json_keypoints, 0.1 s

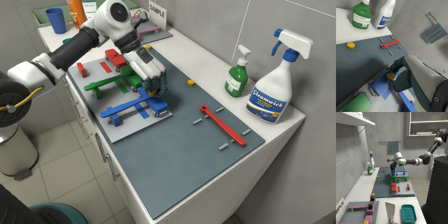R 575 -292 79, 1 0 -100, 5 -100 0, 15, tips 12 32 123, 23 60 124, 6 64 125, -10 43 56, -22 41 51. Base. Camera 189 -593 485, 59 37 -71, 57 -82 4
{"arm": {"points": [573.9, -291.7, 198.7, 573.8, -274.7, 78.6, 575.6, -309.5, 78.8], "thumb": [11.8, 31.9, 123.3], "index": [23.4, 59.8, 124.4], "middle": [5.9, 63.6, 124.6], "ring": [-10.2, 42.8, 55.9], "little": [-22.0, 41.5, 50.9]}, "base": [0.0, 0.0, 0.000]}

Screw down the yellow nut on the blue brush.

{"arm": {"points": [571.7, -292.0, 195.8, 571.1, -281.8, 75.8, 572.0, -302.3, 75.8], "thumb": [19.3, 57.9, 113.3], "index": [21.6, 48.8, 120.1], "middle": [5.3, 49.5, 118.8], "ring": [-10.3, 42.9, 55.8], "little": [-21.4, 41.0, 51.2]}, "base": [-0.1, -0.1, 0.000]}
